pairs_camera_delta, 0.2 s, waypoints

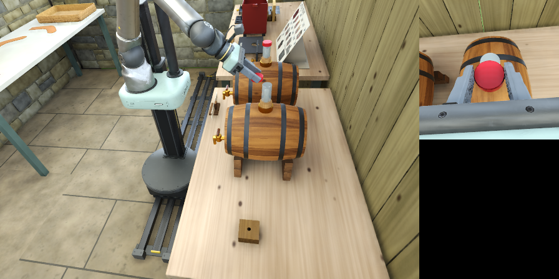R 159 -218 858, 82 49 31, -15 70 -70, 39. Base. Camera 868, -10 -72 -69

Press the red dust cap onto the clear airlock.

position x=+19 y=+3 z=-2 rotation rx=+0.0 ry=-0.1 rz=+0.0 grip=-10 | base forward=+0 left=+0 turn_left=+0.0
